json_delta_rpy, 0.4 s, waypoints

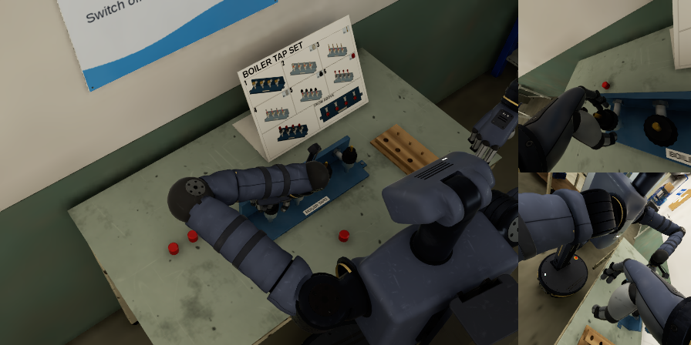R 231 -330 1092, 0 0 -100, -34 94 0, 53, tips 15 13 124, 24 81 125, 6 81 125, -10 40 66, -22 39 60. L 436 144 907, 0 -1 -100, -67 -75 1, 52, tips 15 -13 124, 24 -80 126, 6 -80 126, -10 -40 66, -22 -39 60. Base. Camera -253 512 2139, 53 -25 -81, -43 -90 0

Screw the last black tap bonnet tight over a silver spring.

{"right": {"position": {"x": -0.4, "y": -0.2, "z": 0.1}, "rotation": {"roll": 0.1, "pitch": 0.0, "yaw": 0.0}, "thumb": {"thumb_x": 0.1, "thumb_y": 0.2, "thumb_z": 0.0}, "index": {"index_x": 0.6, "index_y": 0.3, "index_z": 0.0}, "middle": {"middle_x": 0.0, "middle_y": 0.4, "middle_z": 0.0}, "ring": {"ring_x": 0.0, "ring_y": -0.1, "ring_z": 0.0}, "little": {"little_x": 0.2, "little_y": 0.0, "little_z": 0.1}}, "left": {"position": {"x": 0.0, "y": 0.4, "z": 1.0}, "rotation": {"roll": 1.1, "pitch": 0.0, "yaw": 18.5}, "thumb": {"thumb_x": 0.0, "thumb_y": -0.1, "thumb_z": 0.0}, "index": {"index_x": 0.0, "index_y": 0.2, "index_z": 0.0}, "middle": {"middle_x": 0.0, "middle_y": 0.1, "middle_z": 0.0}, "ring": {"ring_x": 0.0, "ring_y": 0.1, "ring_z": 0.0}, "little": {"little_x": 0.2, "little_y": 0.0, "little_z": 0.1}}}
